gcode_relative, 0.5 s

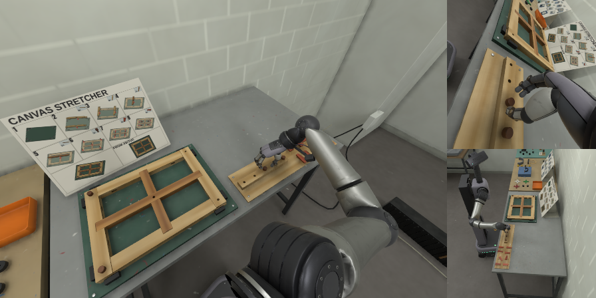R 286 -447 51, 0 0 -100, 64 77 0, 30, tips 13 18 104, 20 61 105, 5 61 105, -8 34 55. Base. Head -43 48. Camera 107 -57 586, 49 -46 -74, -68 -73 0

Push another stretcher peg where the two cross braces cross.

G91 G1 X0.5 Y0.5 Z-8.1
